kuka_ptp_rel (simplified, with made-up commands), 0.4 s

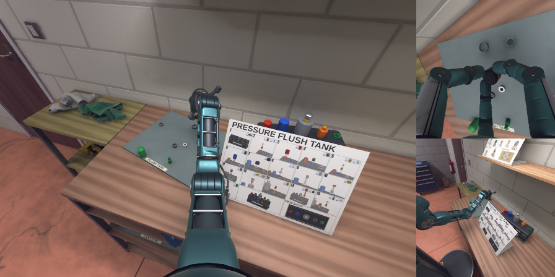R joints 0 52 68 15 -52 166, 787 38 158, 49 11 -86, -84 -20 -50, 18, tips 0 -11 148, 18 10 151, -18 10 152. Torso joints 599. Base. Camera 112 0 667, 71 0 -70, 0 -100 0

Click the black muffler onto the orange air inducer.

PTP_REL {A1 7.00, A2 2.15, A3 8.64, A4 1.67, A5 -11.26, A6 0.62}
GRIP(3.4)
